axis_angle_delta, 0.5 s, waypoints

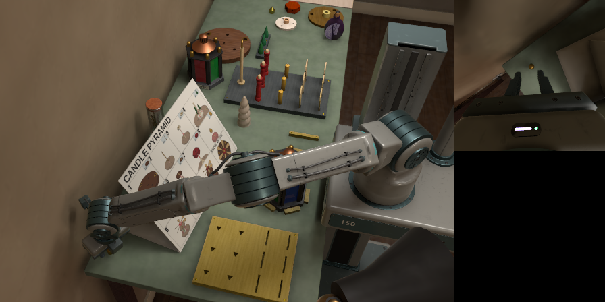R 334 -663 59, -14 -23 -96, -87 49 1, 35. Base. Camera 838 -208 1145, -63 -16 -76, -24 97 0

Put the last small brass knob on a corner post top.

position: -1.0 -0.7 -1.8; rotation: -0.81 -0.45 -0.37 0.2
base: 0.0 0.0 0.0
